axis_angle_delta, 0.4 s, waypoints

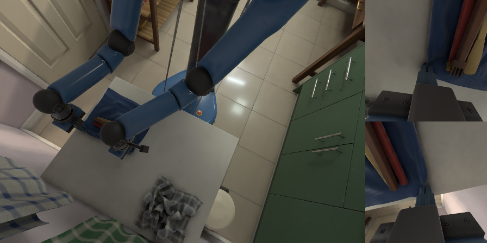R 606 -282 800, 10 0 -99, 99 0 10, 2. L 600 -56 799, 10 0 -100, -100 0 -10, 3. Base. Camera 605 140 1521, -30 -6 -95, -45 89 8

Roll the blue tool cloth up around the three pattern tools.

right position: 0.6 -1.3 0.0; gripper: 0.0
left position: 0.7 -1.3 0.0; gripper: 0.0
base: 0.1 0.0 0.0
